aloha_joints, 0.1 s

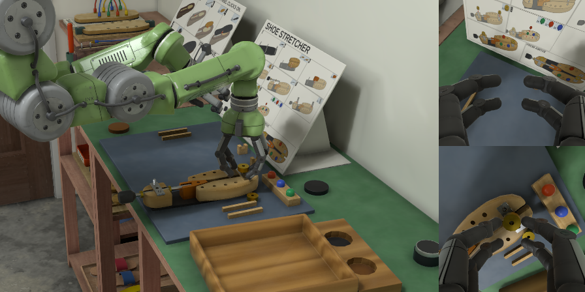R joints -15 10 63 22 140 118 -166, 574 -68 70, 0 0 -100, 78 -62 0, 27, tips 18 -22 146, 18 22 146, -18 22 146, -18 -21 146. L joints -14 -19 64 67 128 92 -81, 608 167 138, 61 26 -75, 40 -92 0, 28, tips 18 22 130, 18 -21 130, -18 -22 131, -18 22 131. Torso joints 740. Base. Camera -99 -1367 816, 39 82 -43, 91 -42 2
[-0.252, -0.340, 1.112, 1.162, 2.235, 1.603, -1.416, 0.22, 0.018, 0.022, 0.130, 0.018, -0.021, 0.130, -0.018, -0.022, 0.131, -0.018, 0.022, 0.131, -0.257, 0.179, 1.103, 0.391, 2.448, 2.061, -2.906, 0.21, 0.018, -0.022, 0.146, 0.018, 0.022, 0.146, -0.018, 0.022, 0.146, -0.018, -0.021, 0.146, 0.740, 0.000, 0.000, 0.000]

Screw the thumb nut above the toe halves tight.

[-0.252, -0.340, 1.112, 1.162, 2.235, 1.604, -1.416, 0.22, 0.018, 0.022, 0.130, 0.018, -0.022, 0.130, -0.018, -0.022, 0.131, -0.018, 0.022, 0.131, -0.263, 0.173, 1.087, 0.425, 2.438, 2.080, -2.731, 0.16, 0.018, -0.018, 0.146, 0.018, 0.018, 0.146, -0.018, 0.018, 0.146, -0.018, -0.019, 0.146, 0.740, 0.000, 0.000, 0.000]
